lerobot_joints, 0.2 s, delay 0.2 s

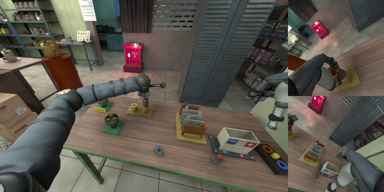R joints 117 56 -76 121 88 -98 64, 451 -206 338, 0 0 -100, 100 0 0, 96, tips 15 -12 123, 21 106 124, 4 106 125, -13 107 122, -28 104 102. L joints 82 39 -80 93 49 -83 72, 643 204 110, -1 0 -100, -95 -32 0, 30, tips 15 -24 124, 23 -69 125, 7 -69 125, -10 -42 56, -22 -42 51. Torso joints 594. Camera 134 30 541, 76 28 -59, 34 -94 0
{"right_j1.pos": 116.6, "right_j2.pos": 56.1, "right_j3.pos": -75.7, "right_j4.pos": 120.6, "right_j5.pos": 87.9, "right_j6.pos": -97.7, "right_j7.pos": 63.8, "right_grip.pos": 100, "right_thumb_x.pos": 14.9, "right_thumb_y.pos": -12.0, "right_thumb_z.pos": 123.1, "right_index_x.pos": 21.1, "right_index_y.pos": 105.6, "right_index_z.pos": 124.2, "right_middle_x.pos": 3.9, "right_middle_y.pos": 106.3, "right_middle_z.pos": 125.3, "right_ring_x.pos": -12.5, "right_ring_y.pos": 106.7, "right_ring_z.pos": 121.6, "right_little_x.pos": -28.1, "right_little_y.pos": 104.4, "right_little_z.pos": 102.2, "left_j1.pos": 82.1, "left_j2.pos": 39.1, "left_j3.pos": -80.0, "left_j4.pos": 92.7, "left_j5.pos": 49.2, "left_j6.pos": -83.3, "left_j7.pos": 71.6, "left_grip.pos": 32, "left_thumb_x.pos": 15.2, "left_thumb_y.pos": -23.9, "left_thumb_z.pos": 124.0, "left_index_x.pos": 23.2, "left_index_y.pos": -68.9, "left_index_z.pos": 125.0, "left_middle_x.pos": 6.8, "left_middle_y.pos": -69.5, "left_middle_z.pos": 125.0, "left_ring_x.pos": -10.0, "left_ring_y.pos": -42.2, "left_ring_z.pos": 56.0, "left_little_x.pos": -22.0, "left_little_y.pos": -42.1, "left_little_z.pos": 50.7, "t1.pos": 593.6}

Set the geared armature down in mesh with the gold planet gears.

{"right_j1.pos": 116.6, "right_j2.pos": 56.2, "right_j3.pos": -75.7, "right_j4.pos": 120.8, "right_j5.pos": 88.0, "right_j6.pos": -97.7, "right_j7.pos": 63.9, "right_grip.pos": 100, "right_thumb_x.pos": 14.9, "right_thumb_y.pos": -12.0, "right_thumb_z.pos": 123.1, "right_index_x.pos": 21.1, "right_index_y.pos": 105.6, "right_index_z.pos": 124.3, "right_middle_x.pos": 3.9, "right_middle_y.pos": 106.3, "right_middle_z.pos": 125.3, "right_ring_x.pos": -12.6, "right_ring_y.pos": 106.7, "right_ring_z.pos": 121.6, "right_little_x.pos": -28.2, "right_little_y.pos": 104.3, "right_little_z.pos": 102.2, "left_j1.pos": 85.8, "left_j2.pos": 39.0, "left_j3.pos": -77.3, "left_j4.pos": 92.8, "left_j5.pos": 52.3, "left_j6.pos": -87.6, "left_j7.pos": 69.3, "left_grip.pos": 16, "left_thumb_x.pos": 20.1, "left_thumb_y.pos": -64.0, "left_thumb_z.pos": 106.5, "left_index_x.pos": 20.9, "left_index_y.pos": -48.5, "left_index_z.pos": 118.4, "left_middle_x.pos": 5.8, "left_middle_y.pos": -49.4, "left_middle_z.pos": 116.8, "left_ring_x.pos": -10.1, "left_ring_y.pos": -42.4, "left_ring_z.pos": 55.9, "left_little_x.pos": -21.6, "left_little_y.pos": -42.1, "left_little_z.pos": 50.5, "t1.pos": 593.9}
